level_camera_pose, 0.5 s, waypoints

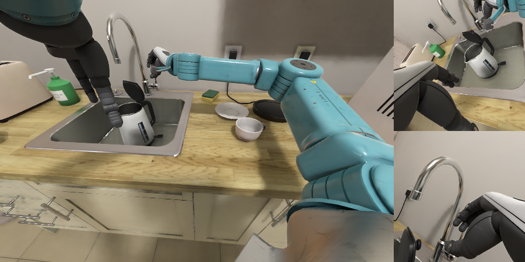R -181 139 558, -65 63 43, -20 -69 70, 29, tips 15 25 125, 21 68 125, 4 69 126. L -158 108 206, 0 100 0, 66 0 -75, 96, tips 15 12 123, 21 -106 124, 4 -106 125. Camera 314, 0 63 78, 100 0 0
R455535390435563543480431570029t500500500i500500500m500500500 L460527301500600500566500425096t500500500i500500500m500500500

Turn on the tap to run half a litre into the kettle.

R451540427436555554506433574029m500501500
